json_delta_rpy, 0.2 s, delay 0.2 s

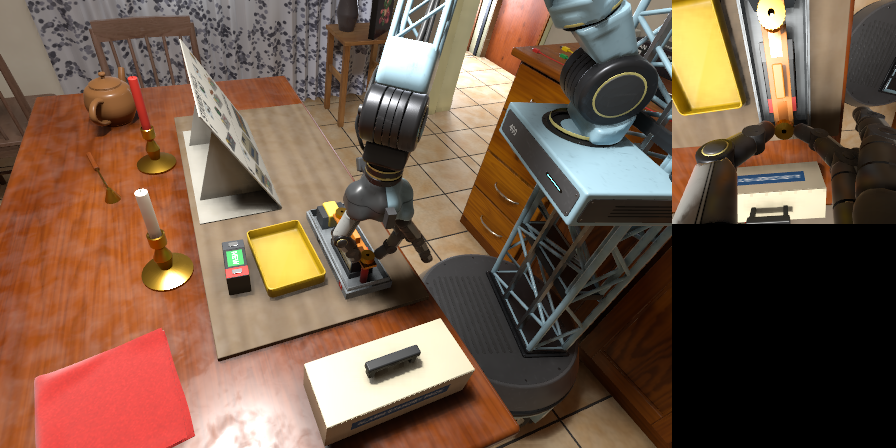R 548 240 106, 1 -1 -100, -99 -15 -1, 25, tips 0 -25 176, 30 98 175, 0 23 178, -30 107 171. Camera 681 741 648, -10 -72 -68, -100 7 7

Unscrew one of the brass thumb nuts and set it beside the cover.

{"arm": {"position": {"x": 0.2, "y": 0.6, "z": 0.7}, "rotation": {"roll": -0.1, "pitch": 0.0, "yaw": -22.0}, "grip": 0.20, "thumb": {"thumb_x": 0.0, "thumb_y": -1.2, "thumb_z": -0.2}, "middle": {"middle_x": 0.0, "middle_y": 1.6, "middle_z": 0.3}, "ring": {"ring_x": 0.0, "ring_y": 0.9, "ring_z": -0.7}}}
